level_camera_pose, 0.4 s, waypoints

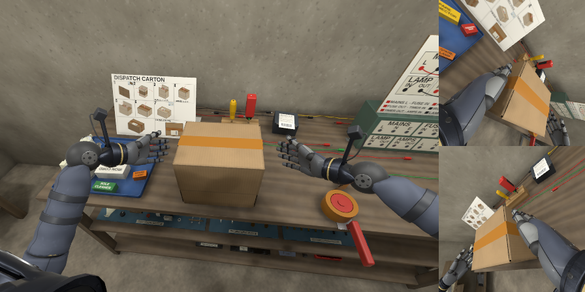R 164 432 380, -97 18 14, 21 46 86, 30, tips 56 104 74, 27 144 97, 4 153 101, -17 145 97, -40 123 85. L -145 429 415, 98 17 13, 20 -62 -75, 29, tips 55 -104 74, 27 -142 99, 4 -154 102, -18 -145 97, -40 -123 85. Base. Head 16 46. Camera 694, 0 71 70, 100 0 0
R541608345403518514521546586030t500500500i500500500m500500500r500500500l500500500 L464607354598517513520438425029t500500500i500500500m500500500r500500500l500500500 B500500500 E500500

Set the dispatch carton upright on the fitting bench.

R537607348405517526531562572030m500499501l500500499 Lt501500501i500498498m500501501l500501501
